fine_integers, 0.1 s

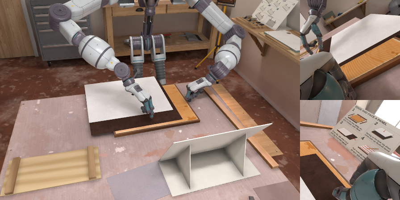R 716 -201 830, 12 13 -98, 88 45 17, 8, tips 51 51 151, 23 103 157, 8 56 114. L 591 113 778, -6 -13 -99, -8 99 -13, 0, tips 30 -54 100, 26 -59 153, 8 -54 93. Base. Camera 1782 -453 1678, -79 20 -57, 24 97 2
71626,-20058,83035,16094,26404,2747,801,5126,5124,15134,2277,10305,15659,761,5624,11430,59107,11272,77764,1173,-30665,2021,0,3017,-5441,9982,2595,-5884,15333,824,-5440,9330,0,0,0

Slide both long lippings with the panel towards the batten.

71655,-20039,82989,16092,26410,2745,3894,8326,11724,10034,3477,17305,12359,461,18324,13230,59058,11295,77593,1162,-30659,1997,0,3017,-5467,9969,2575,-5896,15370,823,-5438,9318,-1,-7,-4
